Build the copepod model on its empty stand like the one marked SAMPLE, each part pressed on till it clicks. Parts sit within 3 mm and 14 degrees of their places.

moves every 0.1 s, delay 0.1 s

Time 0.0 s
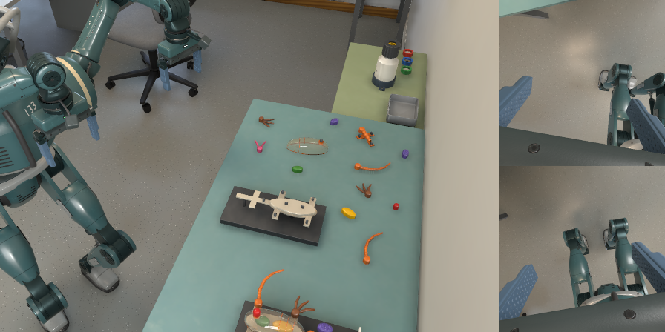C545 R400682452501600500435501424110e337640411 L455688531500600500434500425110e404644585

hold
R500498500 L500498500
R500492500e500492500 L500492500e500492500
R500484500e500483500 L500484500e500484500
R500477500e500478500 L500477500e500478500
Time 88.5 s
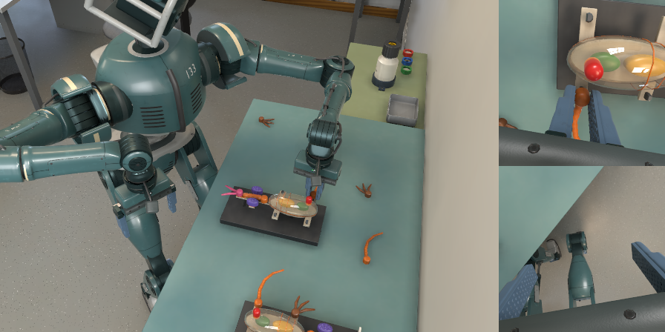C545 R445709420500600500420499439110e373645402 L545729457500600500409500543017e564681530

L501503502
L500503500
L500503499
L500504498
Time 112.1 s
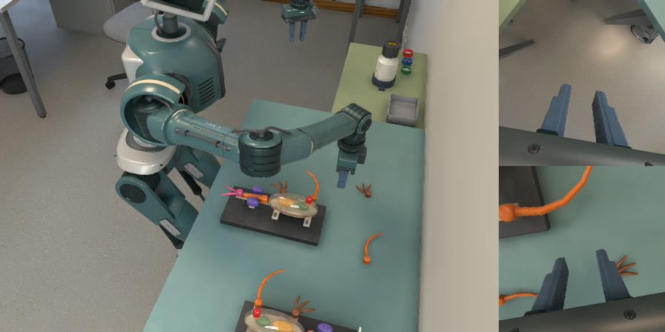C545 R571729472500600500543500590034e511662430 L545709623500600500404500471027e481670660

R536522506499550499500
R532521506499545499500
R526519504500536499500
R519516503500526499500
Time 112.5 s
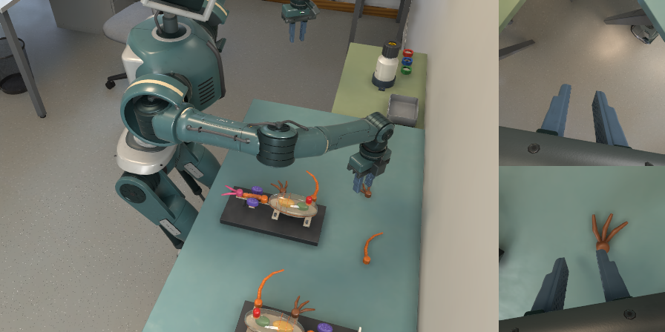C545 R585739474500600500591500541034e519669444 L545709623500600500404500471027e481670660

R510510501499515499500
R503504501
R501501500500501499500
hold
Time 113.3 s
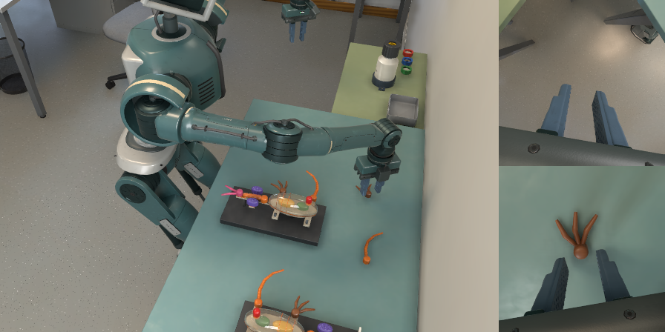C545 R589744475501600500597499523033e520673449 L545709623500600500404500471027e481670660

R500510501
hold
R500501500
R500500500500499500482
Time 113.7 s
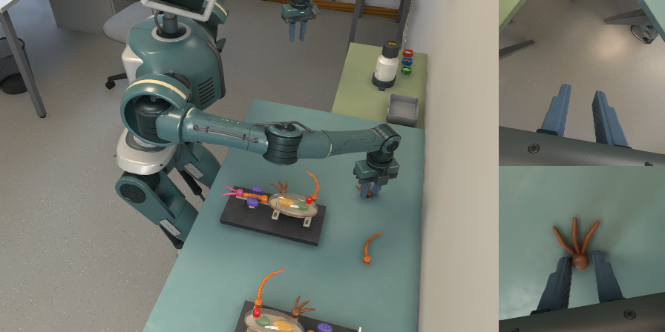C545 R589747475500600500597500523026e521675449 L545709623500600500404500471027e481670660

hold
hold
hold
hold
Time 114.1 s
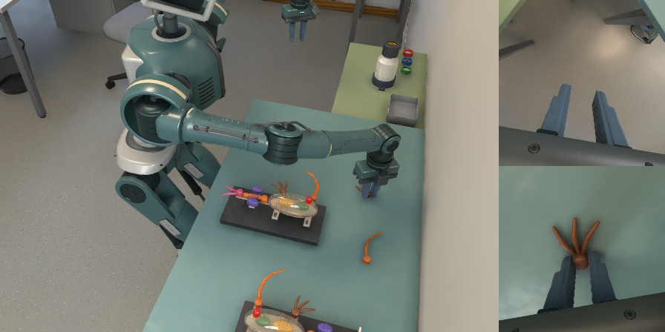C545 R589747475500600500597500524017e521675449 L545709623500600500404500471027e481670660

hold
R499492499500499500500
R495483498500496500500
R486474494501488500500
R476470489501478501500e486473466
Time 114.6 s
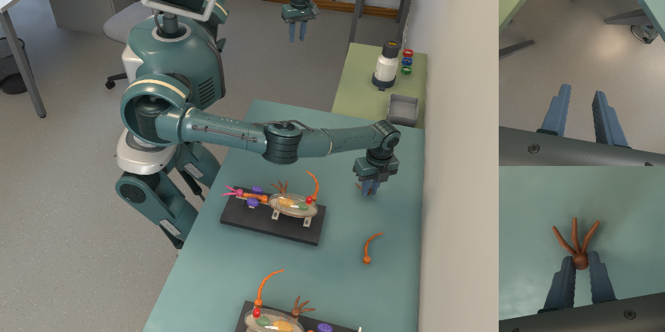C545 R587741474500600500595500532017e519670444 L545709623500600500404500471027e481670660

R467466485501469501500
R460464483500464501500
R456463481500461501500
R455463480501459501500
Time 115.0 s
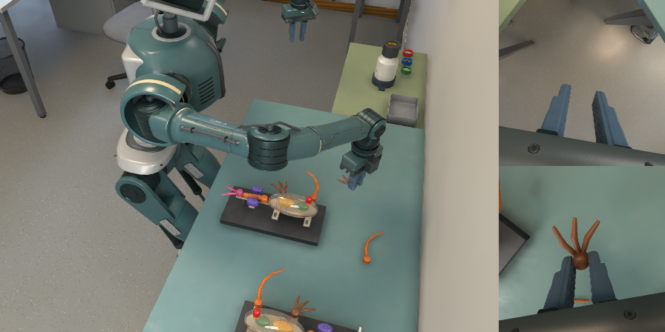C545 R571726467501600500568500573017e508659427 L545709623500600500404500471027e481670660

R453464479501457501500
R451468479500455501500
R448477478500452501500
R444488476500448502500
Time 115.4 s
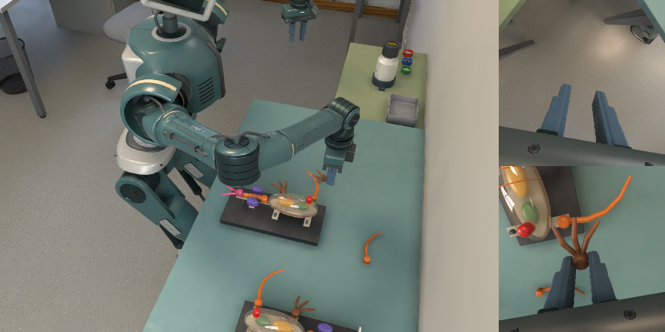C545 R547713457501600500500500600017e491654410 L545709623500600500404500471027e481670660

R443502475501448502500e451508467
R443511475501448501500
R450520479500455501500
R461524484500464501500
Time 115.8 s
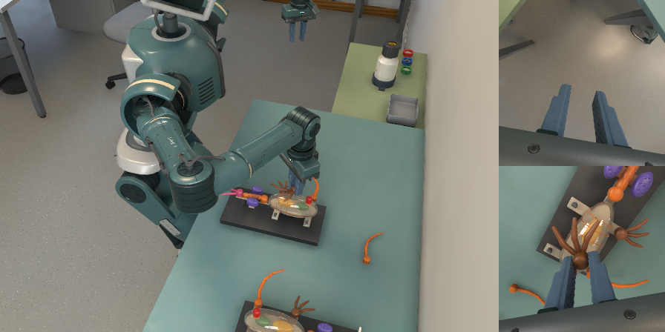C545 R527717449501600500442501581017e471659398 L545709623500600500404500471027e481670660

R476525490500478501500
R490520495500490501500
R497512498
hold
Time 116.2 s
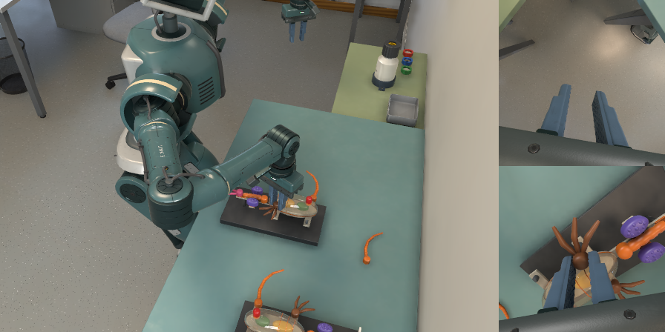C545 R521725446500600500426500567017e465664396 L545709623500600500404500471027e481670660

hold
hold
R500504500500499499500
R501508500501499498500
R500510500
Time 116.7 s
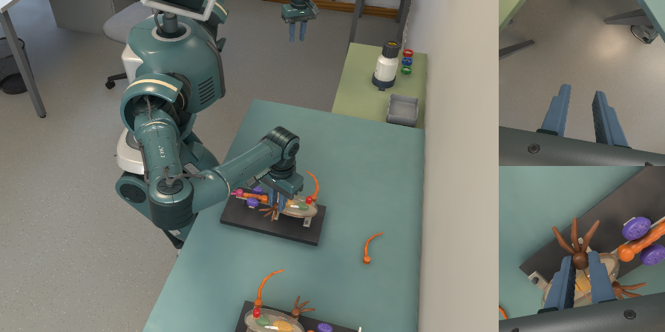C545 R521727446501600500425501566017e464665396 L545709623500600500404500471027e481670660

R500509499
R499508499
R499506499
R499504500
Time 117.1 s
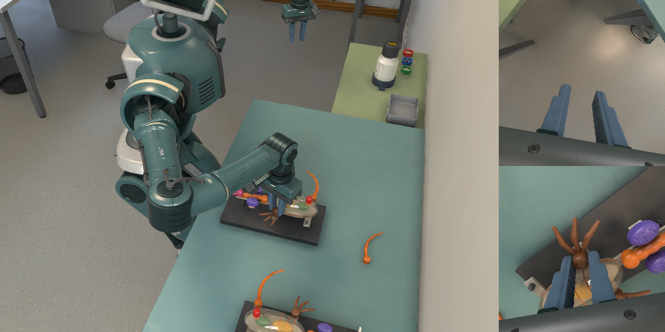C545 R521730446501600501425501566017e464666395 L545709623500600500404500471027e481670660

R500504500
R500507500
R499511501
R498511501
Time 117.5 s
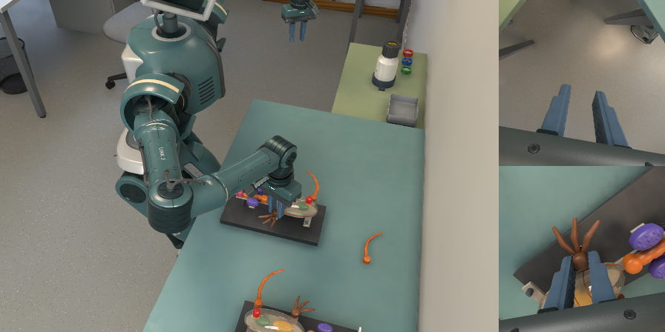C545 R521732446502600500425501566017e464666395 L545709623500600500404500471027e481670660

R497514501
R497515501
hold
hold
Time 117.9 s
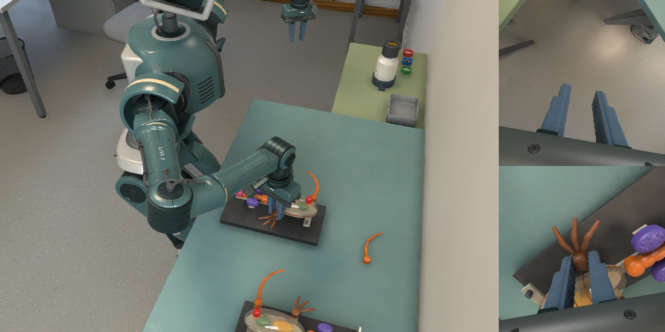C545 R521732445503600500425502566017e464667395 L545709623500600500404500471027e481670660

R498509501502499502500
R498504501502499503500
R499501501e502496501
R499499501
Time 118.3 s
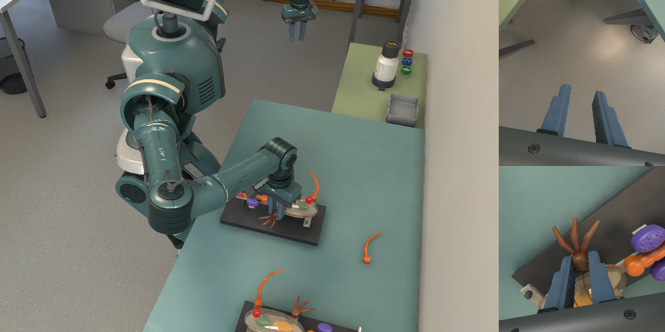C545 R521732445501600501425500566017e464666396 L545709623500600500404500471027e481670660

R499498501
hold
hold
R500500500500500500500
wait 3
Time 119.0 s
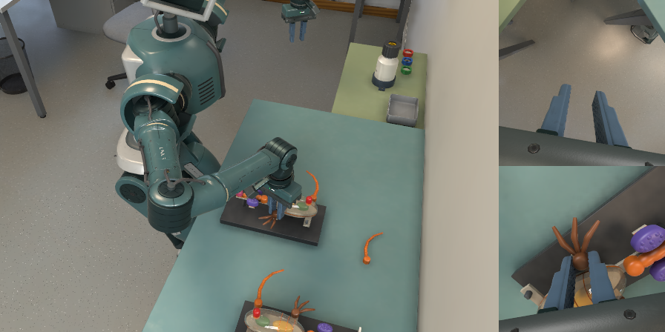C545 R521732445501600501425500566017e464666396 L545709623500600500404500471027e481670660

R500500500500500500510
R500500500500500500509
hold
hold
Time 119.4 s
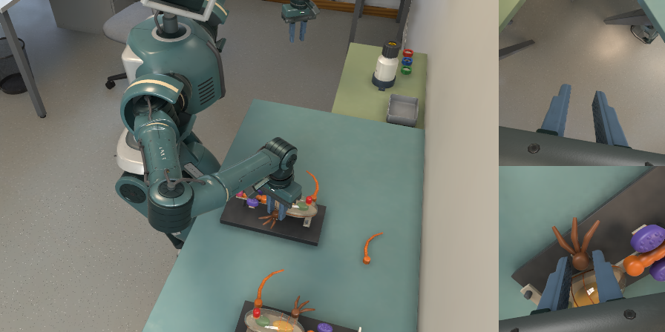C545 R521732445501600501425500566026e464666396 L545709623500600500404500471027e481670660

R500499500
R499493500500500501500
R500485500
R504475499500499501500
R510468496500497501508
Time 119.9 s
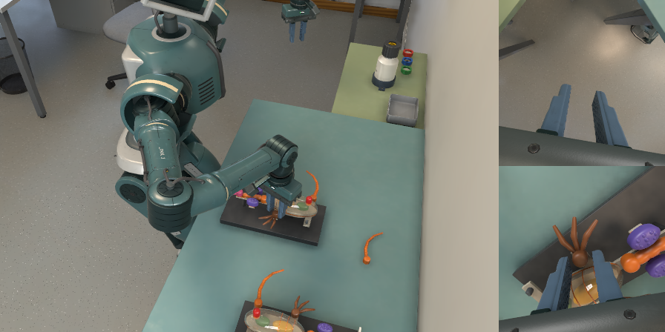C545 R521728445500600501425499566026e464664396 L545709623500600500404500471027e481670660

R526472488500492500500
R545482479500487500500
R555495475500485501500e532493512
R558506474500484501500e536495515
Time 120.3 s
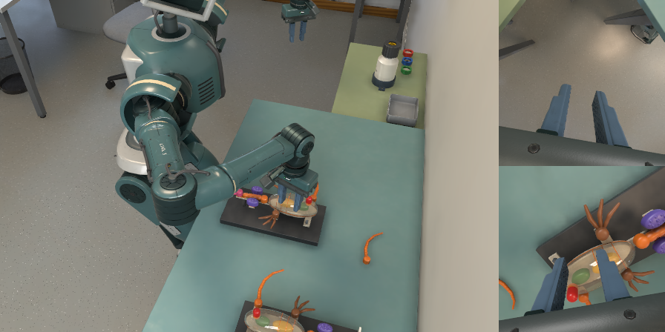C545 R534718439499600501416499555034e473661399 L545709623500600500404500471027e481670660

R554517475499484500500
R551526476499485499500
R549531477499485499500
R548533478500486499500
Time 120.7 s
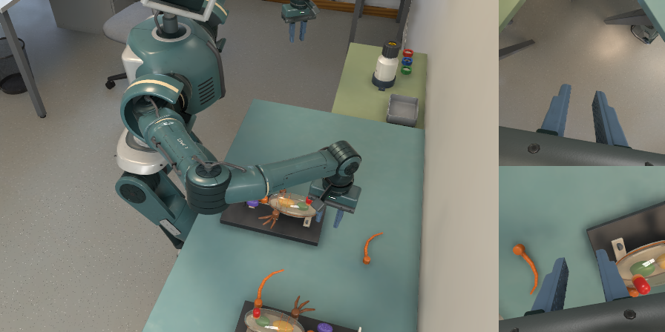C545 R556725429499600501406498535034e488664406 L545709623500600500404500471027e481670660

R544533480500487500500
R537530483499489500500
R528525487499492499500
R519519491499494499500
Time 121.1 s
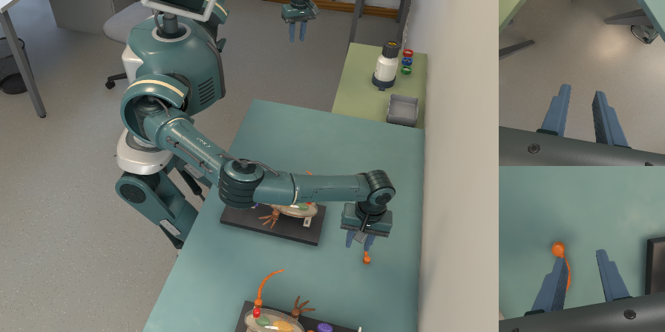C545 R574738421498600501402498518034e502671416 L545709623500600500404500471027e481670660

R510512494
R504505498
hold
hold
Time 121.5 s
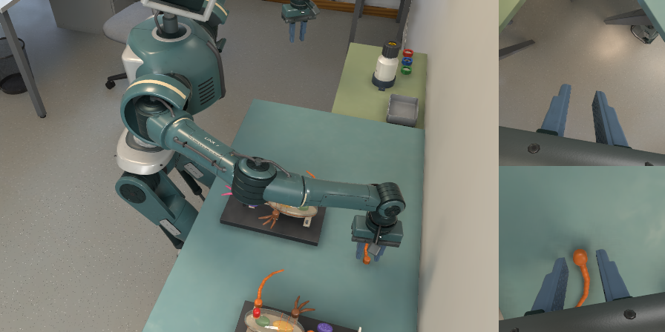C545 R577742419498600500401498515034e504674419 L545709623500600500404500471027e481670660

R501507500500500499500
R503514501500499498492
R502514501
R501508501
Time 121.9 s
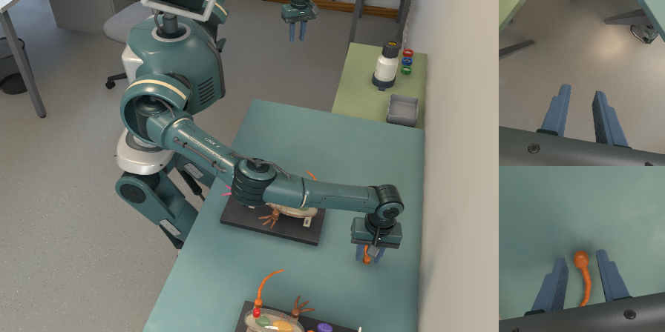C545 R578746419500600500401500514026e504676420 L545709623500600500404500471027e481670660

hold
R500501500
R500500500500500500482
hold
